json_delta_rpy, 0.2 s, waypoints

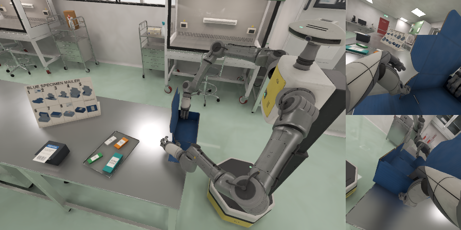R 586 -87 27, -1 8 -100, -7 99 8, 3, tips 18 45 131, 25 64 135, 6 65 134, -11 67 130. L 607 212 71, 20 -84 -50, -97 -10 -23, 55, tips 14 -22 135, 24 -89 137, 6 -96 135, -12 -100 131. Base. Camera 427 873 894, 20 -72 -66, -96 -29 3

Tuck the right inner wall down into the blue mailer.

{"right": {"position": {"x": -0.9, "y": -0.4, "z": -2.4}, "rotation": {"roll": -0.2, "pitch": 0.1, "yaw": 0.0}, "grip": 0.00, "thumb": {"thumb_x": 1.0, "thumb_y": 32.0, "thumb_z": -17.0}, "index": {"index_x": -3.0, "index_y": -23.0, "index_z": -10.0}, "middle": {"middle_x": 0.0, "middle_y": -12.7, "middle_z": -5.2}, "ring": {"ring_x": 0.0, "ring_y": -3.1, "ring_z": -0.7}}, "left": {"position": {"x": 0.5, "y": 37.7, "z": 7.6}, "rotation": {"roll": 0.8, "pitch": -1.1, "yaw": -1.0}, "grip": 0.19, "thumb": {"thumb_x": 0.0, "thumb_y": -21.0, "thumb_z": -6.0}, "index": {"index_x": -1.0, "index_y": 14.0, "index_z": -2.0}, "middle": {"middle_x": 0.0, "middle_y": 10.0, "middle_z": -1.0}, "ring": {"ring_x": 0.0, "ring_y": 6.0, "ring_z": 0.0}}, "base": {"forward": 0.0, "left": -0.1, "turn_left": 0.0}}
